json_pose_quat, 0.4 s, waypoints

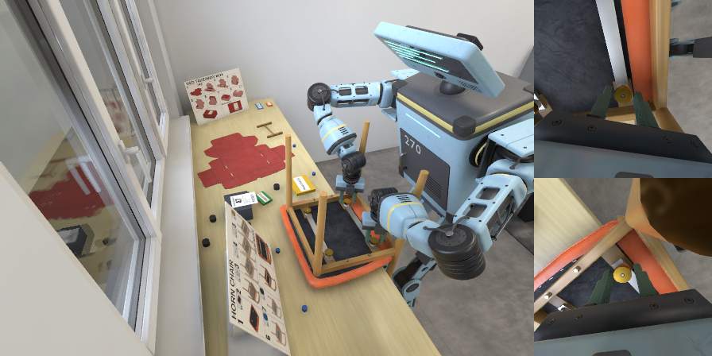R 304 -106 73, 0 -1 -100, -89 45 -1, 38. L 305 118 76, 0 1 -100, -92 40 0, 39. Base. Camera 807 709 945, -15 -77 -62, -97 24 -6
{"right": {"position": [0.304, -0.106, 0.073], "rotation": [0.000, -0.525, 0.851, -0.003], "gripper": 0.038}, "left": {"position": [0.305, 0.118, 0.076], "rotation": [0.002, -0.547, 0.837, 0.003], "gripper": 0.039}, "base": [0.000, 0.000, 0.000]}

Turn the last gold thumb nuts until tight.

{"right": {"position": [0.305, -0.106, 0.073], "rotation": [-0.001, -0.670, 0.742, -0.005]}, "left": {"position": [0.305, 0.117, 0.077], "rotation": [0.004, -0.689, 0.725, 0.004]}}
